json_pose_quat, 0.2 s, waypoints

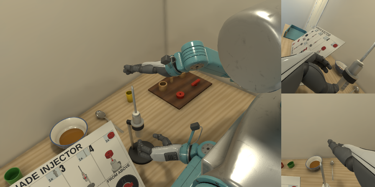R 477 -29 332, 20 68 -70, 96 -29 -2, 30, tips 60 101 75, 26 141 99, 4 151 104. L 408 5 160, 92 -23 -31, -25 -97 0, 44, tips 15 -17 124, 24 -76 126, 6 -76 125. Base. Camera -16 375 857, 58 -49 -65, -71 -70 -10
{"right": {"position": [0.477, -0.029, 0.332], "rotation": [0.236, -0.743, -0.546, -0.305], "gripper": 0.030, "thumb": [0.060, 0.101, 0.075], "index": [0.026, 0.141, 0.099], "middle": [0.004, 0.151, 0.104]}, "left": {"position": [0.408, 0.005, 0.160], "rotation": [0.074, 0.802, -0.100, 0.585], "gripper": 0.044, "thumb": [0.015, -0.017, 0.124], "index": [0.024, -0.076, 0.126], "middle": [0.006, -0.076, 0.125]}, "base": [0.000, 0.000, 0.000]}

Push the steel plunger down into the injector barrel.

{"right": {"position": [0.478, -0.029, 0.332], "rotation": [0.227, -0.746, -0.548, -0.302], "gripper": 0.029, "thumb": [0.055, 0.104, 0.073], "index": [0.027, 0.143, 0.097], "middle": [0.004, 0.153, 0.102]}, "left": {"middle": [0.006, -0.077, 0.125]}}
